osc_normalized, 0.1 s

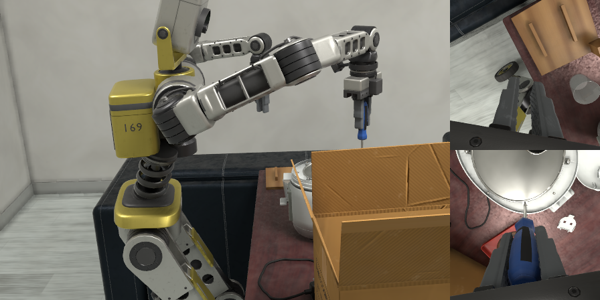R 499 -79 321, -2 -1 -100, 66 75 -2, 24. L 290 390 243, -1 0 -100, 69 -73 0, 15. Base. Camera 128 -1618 817, 1 94 -33, 100 -4 -7

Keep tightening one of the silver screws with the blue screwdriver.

[0.005, 0.000, 0.000, 0.001, -0.009, -0.322, 1.00, 0.000, 0.000, 0.000, 0.000, 0.000, 0.000, 0.74, 0.000, 0.000, 0.000]
